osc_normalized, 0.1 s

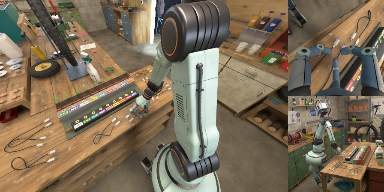R 319 29 927, 2 61 -79, 87 38 31, 25, tips 0 -21 132, 18 10 133, -18 10 133. Base. Camera 34 165 1509, 50 -37 -78, -60 -80 0

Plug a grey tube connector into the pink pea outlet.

[-0.003, 0.014, -0.009, 0.000, 0.000, 0.000, 0.65, 0.000, 0.000, 0.000, 0.000, 0.000, 0.000, 0.000, 0.000, 0.000, 0.000, 0.000, 0.000]
